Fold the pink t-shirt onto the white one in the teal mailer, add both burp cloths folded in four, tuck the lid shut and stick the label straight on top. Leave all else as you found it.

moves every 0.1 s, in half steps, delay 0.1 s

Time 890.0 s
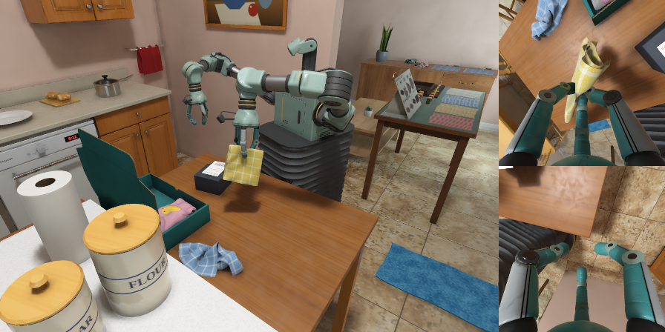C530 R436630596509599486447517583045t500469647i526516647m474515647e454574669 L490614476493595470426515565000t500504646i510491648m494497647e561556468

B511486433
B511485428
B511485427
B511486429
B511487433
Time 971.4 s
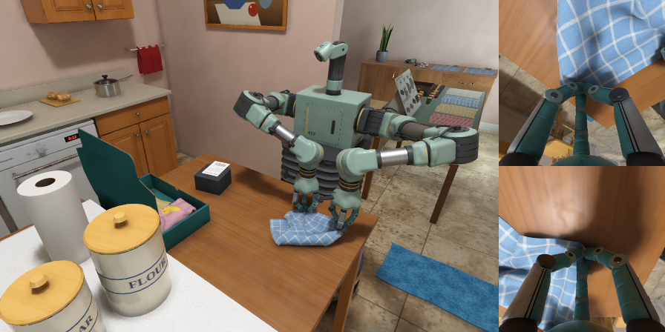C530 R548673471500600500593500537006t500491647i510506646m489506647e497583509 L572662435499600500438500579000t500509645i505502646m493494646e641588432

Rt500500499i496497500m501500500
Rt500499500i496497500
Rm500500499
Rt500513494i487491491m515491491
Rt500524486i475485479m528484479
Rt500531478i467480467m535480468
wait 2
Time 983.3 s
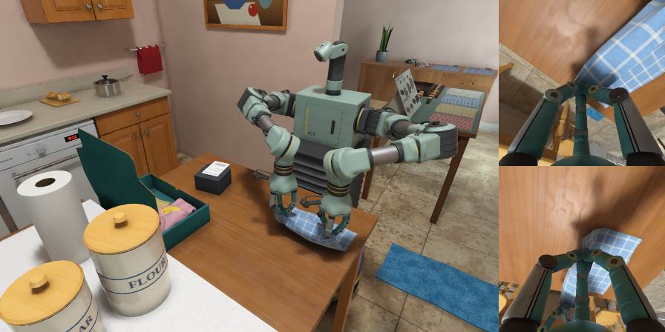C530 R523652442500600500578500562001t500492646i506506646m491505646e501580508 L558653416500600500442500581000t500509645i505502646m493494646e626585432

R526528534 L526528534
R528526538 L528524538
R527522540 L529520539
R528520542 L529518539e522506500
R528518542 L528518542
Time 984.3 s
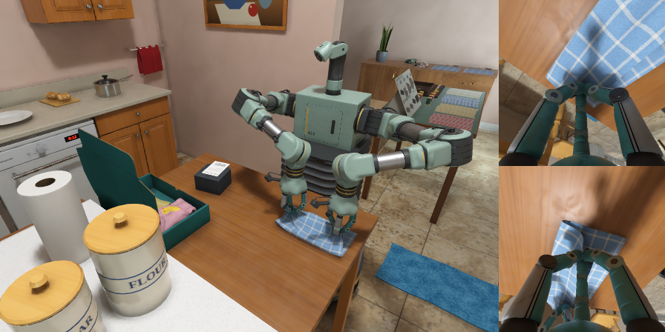C530 R534663456500600500578500562001t500492646i506506646m491505646e495581511 L569663429500600500442500581000t500509645i505502646m493494646e638589432

R518514527 L518514527
R512508519 L512508519
hold
hold
hold
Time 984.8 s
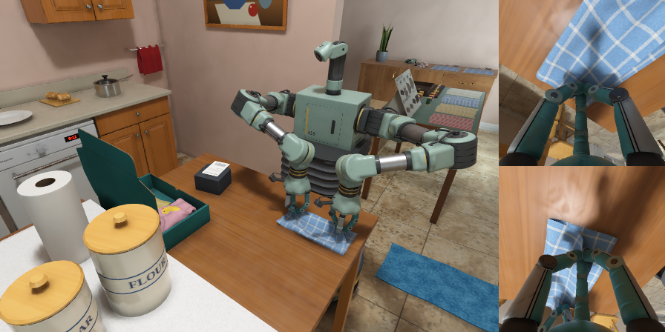C530 R538666461500600500578500562001t500492646i506506646m491505646e495582511 L573666434500600500442500582000t500509645i505502646m493494646e641591432

R499496503
hold
R500498504 L500498504
R504502507 L504502507
R505508511 L506506513
R510514515 L511512517
R511514517 L512514519
R511512517 L511512517
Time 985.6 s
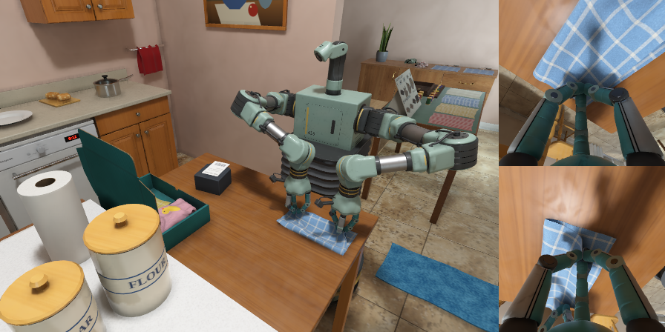C530 R539667462500600500578500562001t500492646i506506646m491505646e495583511 L574667435500600500442500581000t500509645i505502646m493494646e642592432

R506508513 L509508513
hold
hold
hold
hold
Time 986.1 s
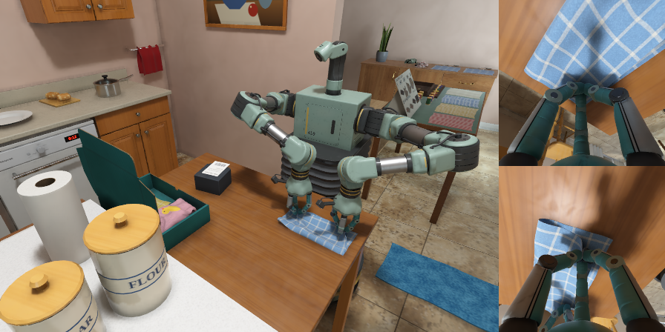C530 R540669464500600500578500562001t500492646i506506646m491505646e495584510 L575670437500600500442500582000t500509645i505502646m493494646e643593432

Rt500525482i471482472m530482473 Lt500477484i469514471m531520471
Rt500507493i489492489m513492489 Lt500494494i488503489m513509488
Rt500485499i511505499m491505499 Lt500514500i512489499m490496498
Rt500478501i520510501m482510501 Lt500521502i521484502m481491501
Rt500476502i522512502m480512502 Lt500521503i524482503m478490502
Rt500488501i514508502m487508502 Lt500511501i515489502m485492502
Rt500497500i505503501m495503501 Lt500503500i505496500m495497500
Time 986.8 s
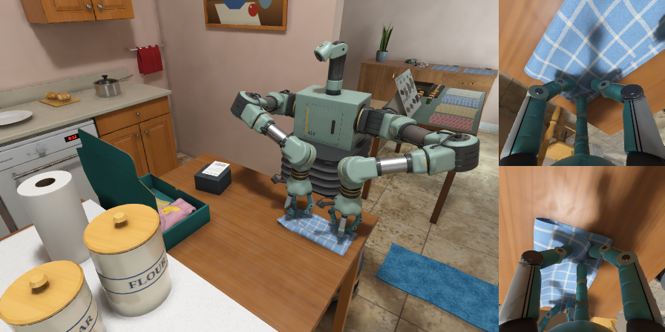C530 R540669464500600500578500562036t500472646i522513646m478513646e495584510 L575670437500600500442500582036t500528646i522489646m479488646e643593432

Lt500499500
Ri499499500m501500500 Li499500500
hold
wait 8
R500486504 L501484502
R500470504 L501468502
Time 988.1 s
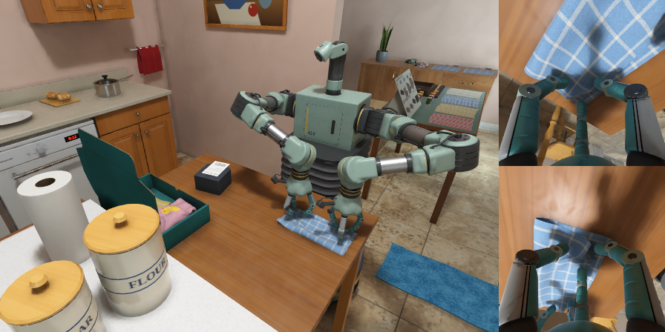C530 R540669464500600500578500562045t500469646i526515647m474516646e495584510 L575670437500600500442500582045t500530646i527484646m473484646e643593432

R499448507500498500500 L504448503500498500500
R495432512500496500500 L504436503500494500500
R487422518500492500500 L503436501500488500500
R478422527500488500500 L502440499500484500500
R468428534500486500500 L501450497500482500500
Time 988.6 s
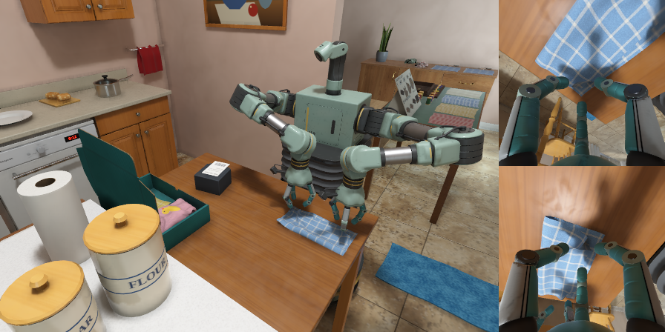C530 R539658465500600500577500564045t500469646i526515647m474516646e494577513 L576660437500600500439500579045t500530646i527484646m473484646e645589433

R461436542500486500500 L500458496500480500500
R454444547500486500500e462458553 L500466496500482500500
R452452551500486500500e460462554 L498474496500482500500
R454462547500488500500 L498482496500486500500
R463472538 L498488496500488500500
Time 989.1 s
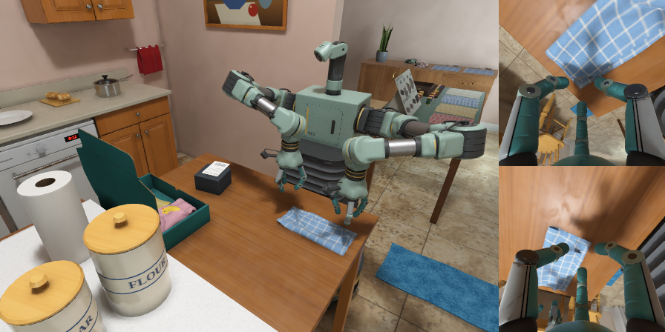C530 R531646474500600500570501572045t500469646i526515647m474516646e487568523 L576652436499600501429499571045t500530646i527484646m473484646e646585434

R477484525502496499500
hold
hold
hold
L499498503
hold
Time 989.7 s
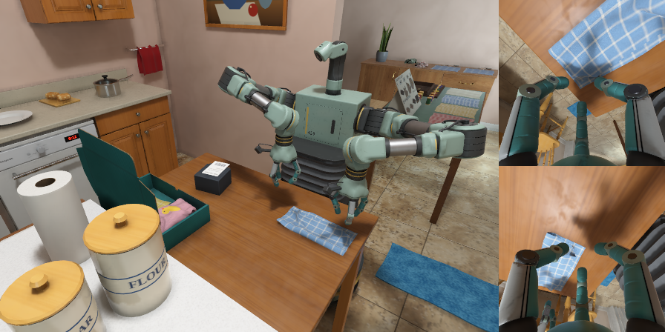C530 R527644477500600500568500573045t500469646i526515647m474516646e483565529 L576652435499600501426499568045t500530646i527484646m473484646e646585434

hold
R488492513498496501500 L499498503497492499500t500505500i504498500m496498500
R473486522497492499500 L498500501497484499500t500508500i506497500m494497500
R452476538497486499500 L498504501496472497500
R437470549498482496500 L498506501496462497500
R426468557498480496500 L496510500496454497500
R422468559496480497500 L496512500496452497500
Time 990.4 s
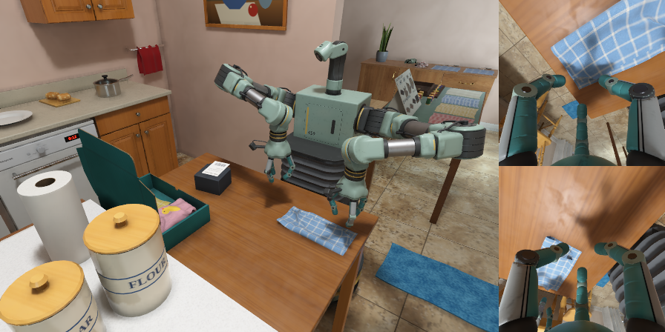C530 R521641482501600499563500578045t500469646i526515647m474516646e477564536 L575653435501600499418501558058t500538647i532482646m468482646e645585434

R422470559496478497500 L495514498496452497500
R422472559496478497500 L496514497495452498500
R420474560498478496500 L497516499495452498500
R420478560496478497500 L496518500495452498500
R420480560497478499500 L496518500496452497500
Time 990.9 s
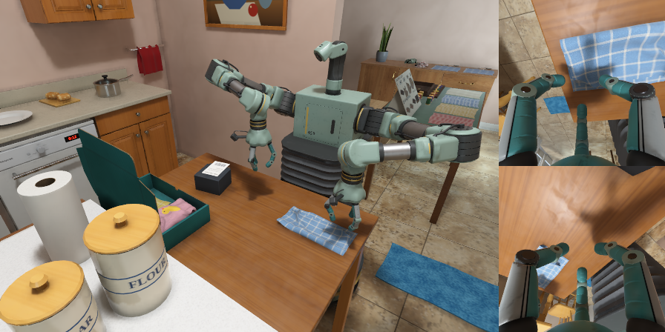C530 R505636493503600497551501586045t500469646i526515647m474516646e467563554 L575656434503600497404504526059t500538647i533481646m467481646e643588433

R420484560497478499500 L493520499496452497500
R416486560496476497500 L493522499495452498500
R414488561496474496500 L493524499495454498500
R411490563493472495500e477522597 L491528500495454498500
R411490563493470495500 L489530501495456498500
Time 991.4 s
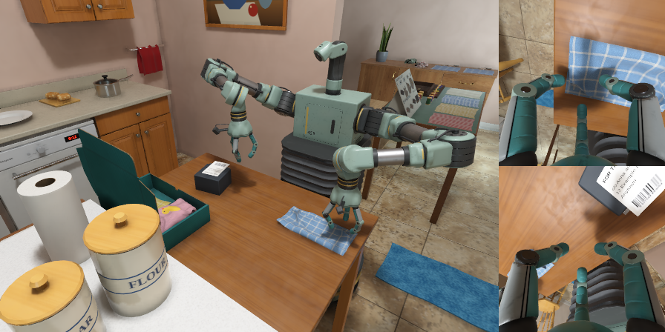C530 R488633505506600495536502593045t500469646i526515647m474516646e459566574 L573661433506600495400505492059t500538647i533481646m467481646e639591432

R411492563491470496500 L492536502494460501500
R413494564491472496500 L496540500494464501500e482520496
R428496556493480495500 L498540501496474500500e487522496
R444498544493486495500 L500534500497484499500
R467498528 L501522502500492500500
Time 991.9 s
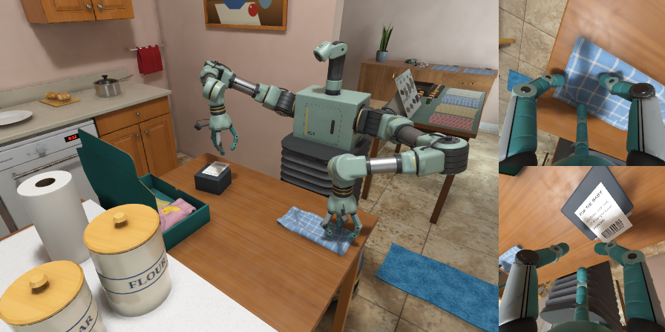C530 R470631518512599491517507598045t500469646i526515647m474516646e456572594 L572668433508599494406505465059t500538647i533481646m467481646e636595430

hold
hold
R501496502
hold
R501498502
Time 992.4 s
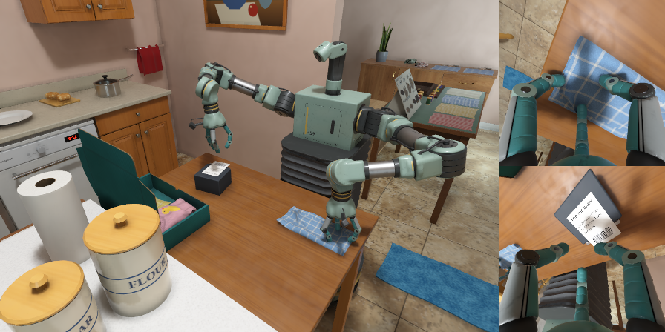C530 R466631521514598489514509599045t500469646i526515647m474516646e456574598 L572671433508599494408505462059t500538647i533481646m467481646e635597430

hold
hold
R504498500 L503498501
hold
hold
L502498499
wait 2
L503498501
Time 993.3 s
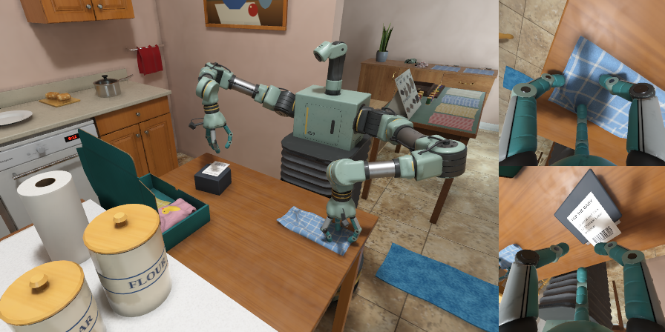C530 R466632521514598489514509599045t500469646i526515647m474516646e456574598 L572672433508599494408505462059t500538647i533481646m467481646e636597430

L503500501
L503504501
hold
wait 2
L507502496
L513502494
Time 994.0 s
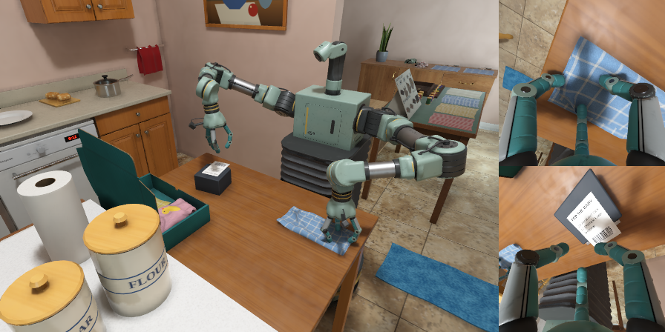C530 R466631521514598489514509599045t500469646i526515647m474516646e456574598 L572672433508600494408505462059t500538646i533481646m467481646e636598430

L522502487m500499500
L530502480m500499501
L535502476
L537502475m500499501
L537502475
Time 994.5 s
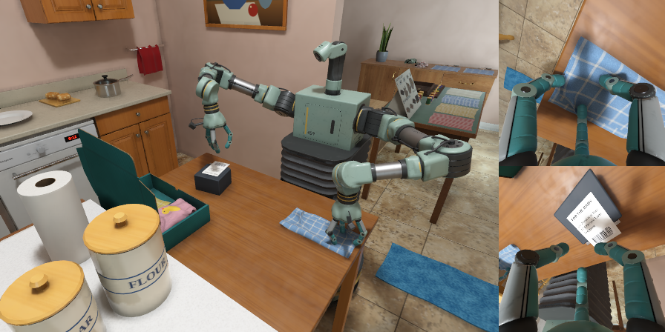C530 R466632521514598489514509599045t500469646i526515647m474516646e456574598 L576672430508600494408505462060t500538646i533481646m467481646e640598431

L537502475
L537502475t500499501
L537502475
L532502479
L528504484
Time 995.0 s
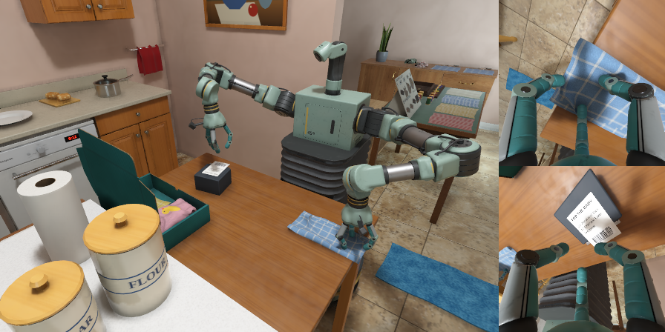C530 R466632521514598489514509599045t500469646i526515647m474516646e456574598 L582672425508600494408505462059t500537647i533481646m467481647e646598432

hold
Lm501499500
Lt500501499
hold
hold
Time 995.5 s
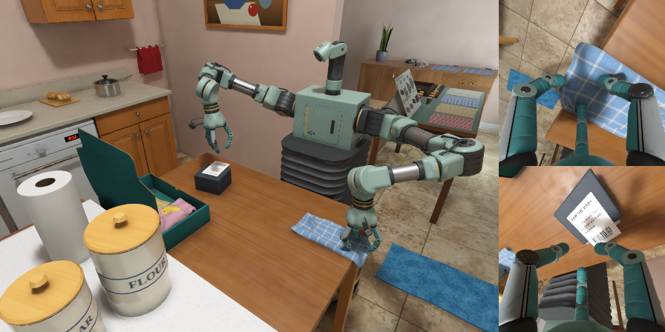C530 R466632521514598489514509599045t500469646i526515647m474516646e456574598 L585672423508600494408505462059t500538647i533481646m467481647e649598432

L504502500
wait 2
L504490500
L504480500t500500501
L504478500m500499501
hold
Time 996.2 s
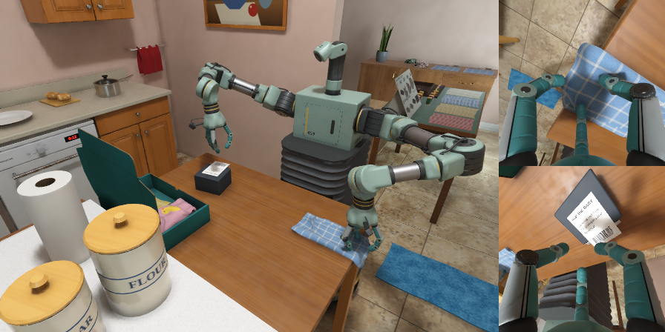C530 R466632521514598489514509599045t500469646i526515647m474516646e456574598 L585671423508600494408505462060t500538647i533481646m467480647e649597433

Lm500501500
hold
hold
L505490497503500505500t500503499i503498500m497499499
L510480493508500512500t500510499i509495500m491495499
L518474487514500520500t500509500m491495500
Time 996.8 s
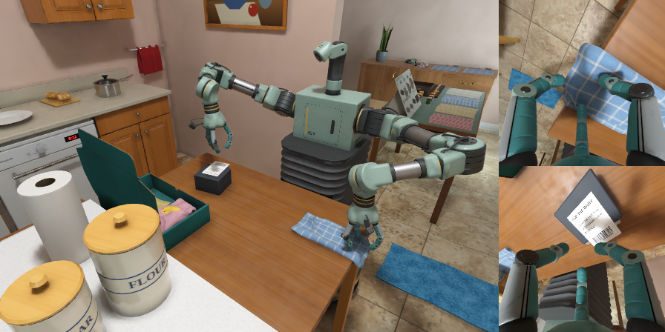C530 R466631521514598489514509599045t500469646i526515647m474516646e456574598 L585669423508600494408505462060t500539647i533481646m467481647e650597433

L523474484520500526500i506496500
L527482482524500530500t500502500
L527488482525500532500
L527494482526500534500
L525496483524500535500
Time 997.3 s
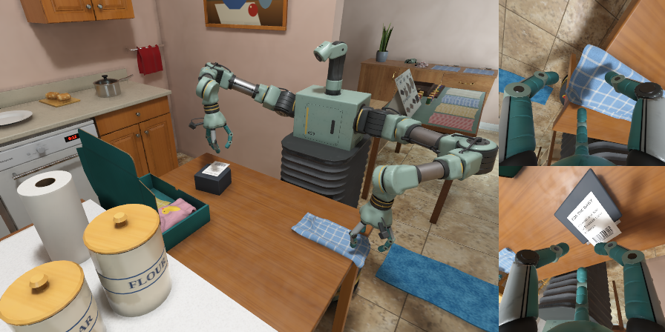C530 R466631521514598489514509599045t500469646i526515647m474516646e456574598 L589665420491599508408494462079t500548647i541476646m458476647e661599436

L524498486524500535500
L522498487524500535500
R501498502 L521500487525498532500
L519502488525498532500
L517506489526500534500
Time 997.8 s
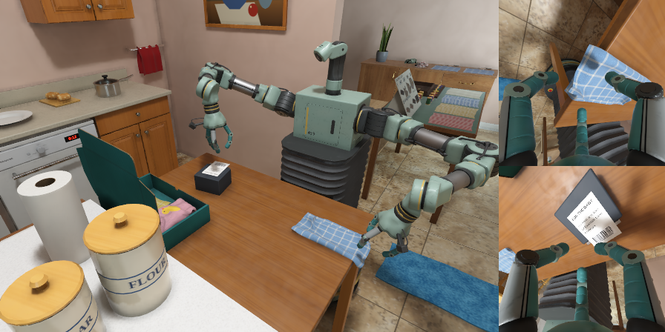C530 R466631521514598489514509599045t500469646i526515647m474516646e456574598 L593665417468591525411480460080t500548646i541476646m458476647e671604441

L516510487524500535500
L517514489524500535500
L515518490523500533500
L513518494525500532500
L509520496526500534500
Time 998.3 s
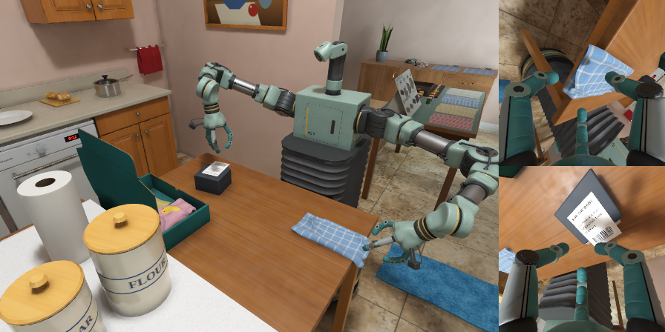C530 R466631521514598489514509599045t500469646i526515647m474516646e456574598 L596667415448575541417467455080t500548646i541476646m458476647e673610442

L505518497526498534500
L502518499524498535500
L500518500523498533500
L499518503523500533500e464540487
L497518504526500534500e458544488
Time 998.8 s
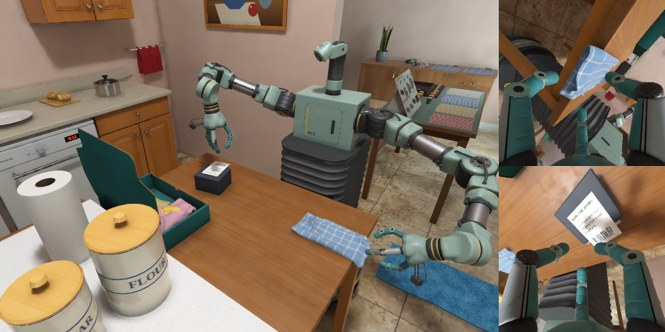C530 R466631521514598489514509599045t500469646i526515647m474516646e456574598 L596671414433552552426457447080t500548646i541476646m458476647e670617441

L495518507526500534500e453548486
L489520510526500534500
L483518515523500533500
L473514522521500528500
L464510531516498523500
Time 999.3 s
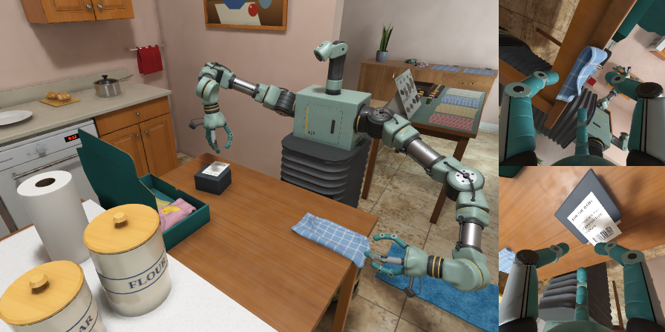C530 R466631521514598489514509599045t500469646i526515647m474516646e456574598 L595675415424525559437452439080t500548646i541476646m458476647e662627439

L464504531512500514500
L469500527506500508500
L481496516
hold
hold
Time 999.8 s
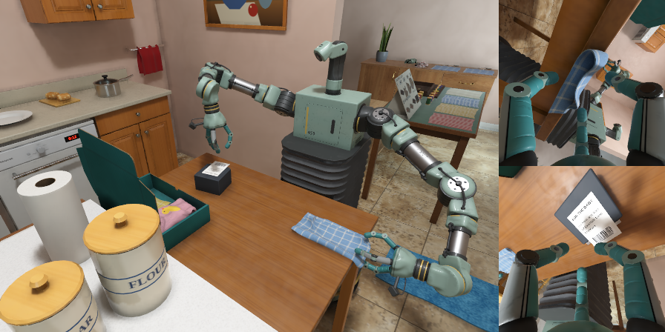C530 R466631521514598489514509599045t500469646i526515647m474516646e456574598 L588676420422512561442450435080t500548646i541476646m458476647e660632439

hold
L501494502t500496500i496502500m504502500
L503492501t500495500i496503500
L504488500t500495500i496503500m504502500
L506486499t500495500i496503500m504503500
